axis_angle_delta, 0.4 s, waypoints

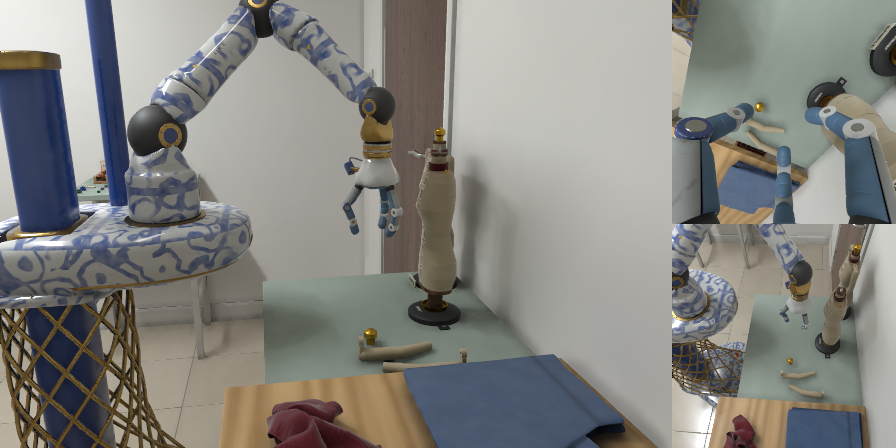R 495 -25 225, 1 1 -100, 100 1 1, 63, tips 0 -47 147, 31 18 147, -31 18 147. Base. Camera 260 -1120 533, 13 96 -26, 99 -14 -2

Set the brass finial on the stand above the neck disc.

position: -2.4 -5.4 -8.7; rotation: -0.68 0.73 -0.10 0.5; gripper: 4.0; thumb: 0.0 1.5 0.0; index: -0.8 -0.5 0.0; middle: 0.8 -0.5 0.0
base: 0.0 0.0 0.0
